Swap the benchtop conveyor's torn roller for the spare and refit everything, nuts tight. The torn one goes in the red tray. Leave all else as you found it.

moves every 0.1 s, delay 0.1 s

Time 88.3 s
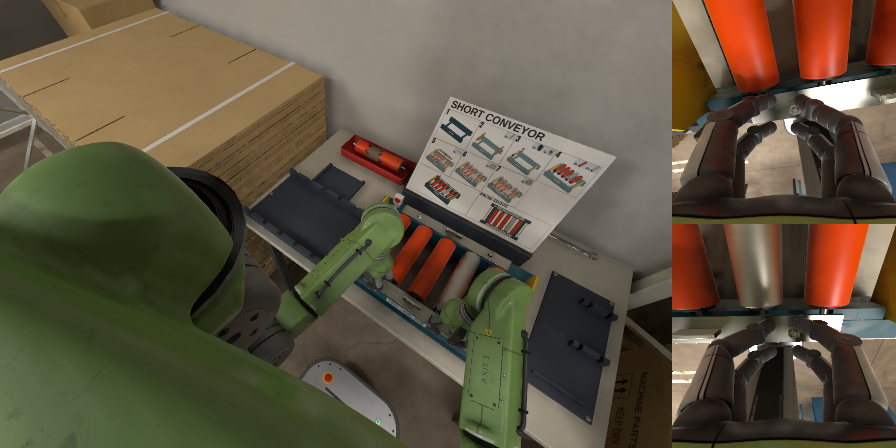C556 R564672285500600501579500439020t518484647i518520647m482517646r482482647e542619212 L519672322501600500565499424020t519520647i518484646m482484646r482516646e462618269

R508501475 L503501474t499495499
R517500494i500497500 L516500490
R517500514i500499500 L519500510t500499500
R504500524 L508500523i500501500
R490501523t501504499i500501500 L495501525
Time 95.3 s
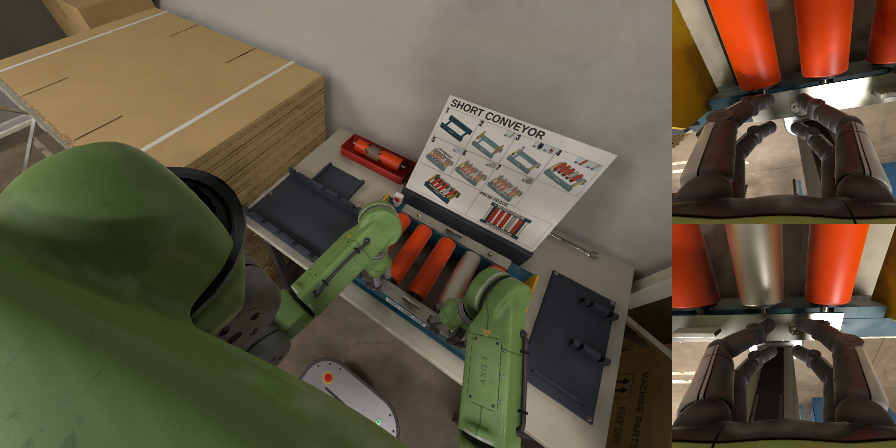C556 R563671285501600501579500439023t519484647i518523647m482517646r482483647e541619211 L518671321501600500565499424027t520523648i518480647m482483646r482516646e461615268

R515501478t500499500i500493499 L510501474t499493498i500504499
R521500500 L520501495
R512501519i500499500 L516501516t500500499
R495501527t500504499 L501500529t500501500
R484502522t501506498i500501500 L490502527i500506498
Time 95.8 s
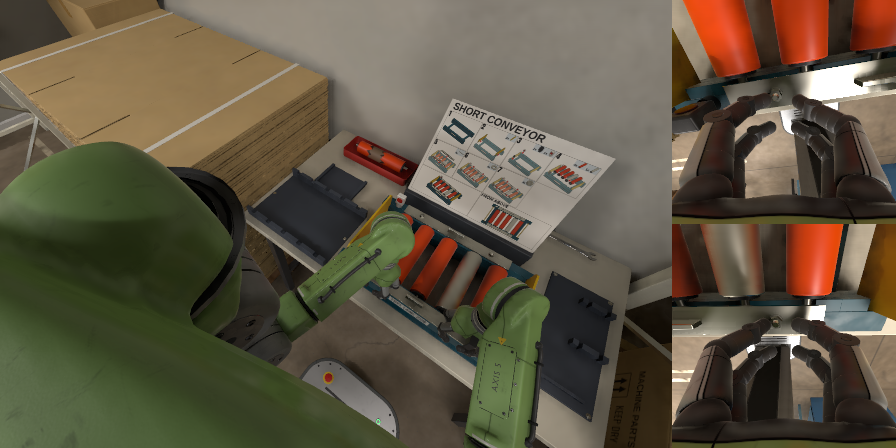C556 R571672285500600501579501439020t518480647i518516646m482517646r482483647e545619213 L525672320501600501565500424021t518516646i518479647m482483646r482517646e466615272

R484500505 L485501510i500503499
R491500490 L489500492
R500500483t500499500 L497500483t500499500i500499501m500499501
R503500483 L501500483
R502500489 L500501489
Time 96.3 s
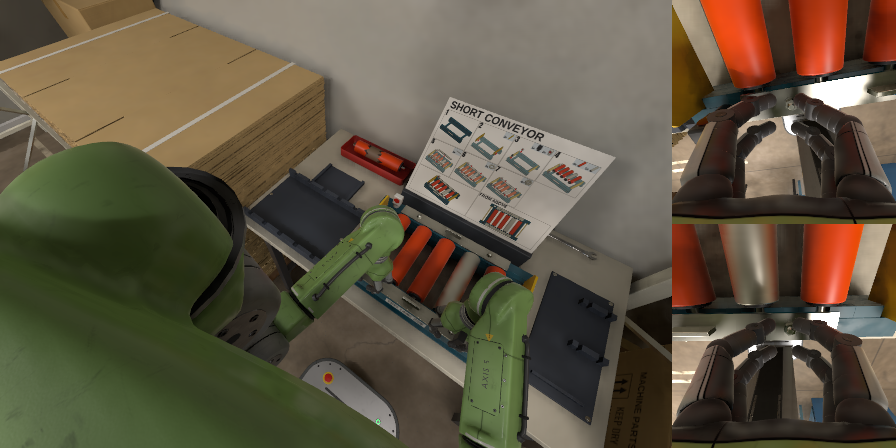C556 R566673284500600501579500439019t519483646i518518646m482517646r482483647e542619211 L520673320501600500565500424019t519518647i518483646m482483647r482517646e461615268

R501500497 Lt499499500
hold
hold
hold
hold
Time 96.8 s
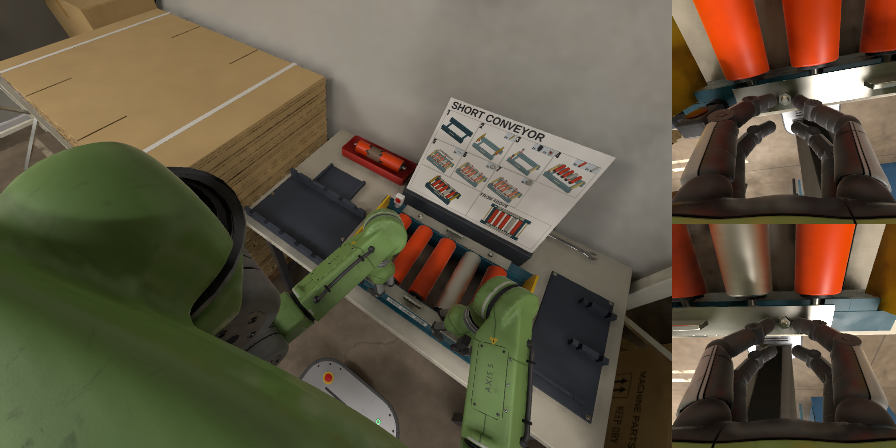C556 R567673283500600501579501439018t519483646i518517646m482517646r482483647e543619210 L521673319500600500565500424017t518516646i518484646m482483647r482517646e462615269

R500500500 Lt501501500i500499500
Ri500500501
Li500498500
hold
Li500498501
R500501500500501500500i500501500
R499500500500507500500 L500500500500501500500t500501501
